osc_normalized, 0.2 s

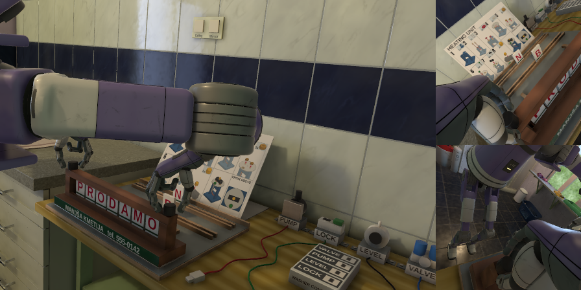R 427 -201 142, 0 0 -100, -66 75 0, 35, tips 15 22 124, 23 72 125, 6 72 125, -10 40 66. L 424 202 141, 0 1 -100, -94 33 1, 34, tips 16 -22 124, 23 -72 125, 7 -72 125, -10 -40 66. Base. Camera -95 -699 446, 79 58 -21, 61 -79 11

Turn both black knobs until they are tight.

[-0.001, -0.001, 0.001, 0.009, -0.001, 0.588, 0.27, 0.000, 0.000, 0.000, 0.000, 0.000, 0.000, 0.000, 0.000, 0.000, 0.000, 0.000, 0.000, 0.001, 0.001, -0.001, -0.015, 0.008, 0.586, 0.29, 0.000, 0.000, 0.000, 0.000, 0.000, 0.000, 0.000, 0.000, 0.000, 0.000, 0.000, 0.000, 0.000, 0.000, 0.000]
